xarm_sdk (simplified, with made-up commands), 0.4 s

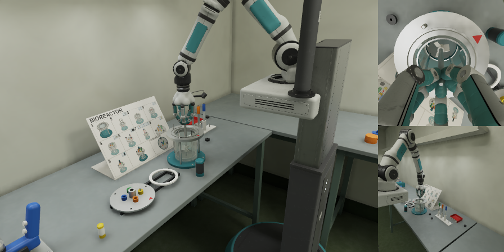R 450 213 203, -1 0 -100, 10 100 0, 6, tips 0 -11 147, 11 -4 147, 7 9 147, -7 9 147, -11 -4 147. Base. Camera -311 1147 673, 57 -73 -38, -79 -61 -4
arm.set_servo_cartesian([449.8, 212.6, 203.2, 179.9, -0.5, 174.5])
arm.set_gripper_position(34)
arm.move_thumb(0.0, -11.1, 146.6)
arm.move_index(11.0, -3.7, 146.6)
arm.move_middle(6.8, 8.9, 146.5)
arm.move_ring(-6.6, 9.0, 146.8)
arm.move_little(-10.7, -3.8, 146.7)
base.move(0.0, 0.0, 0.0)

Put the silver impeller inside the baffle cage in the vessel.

arm.set_servo_cartesian([449.9, 212.7, 193.5, 179.9, -0.5, 174.5])
arm.set_gripper_position(0)
arm.move_thumb(0.0, 3.0, 137.6)
arm.move_index(1.0, -0.6, 140.7)
arm.move_middle(-5.1, -7.1, 133.6)
arm.move_ring(2.7, -4.8, 136.8)
arm.move_little(2.6, 1.3, 137.7)
base.move(-0.1, 0.1, 0.0)
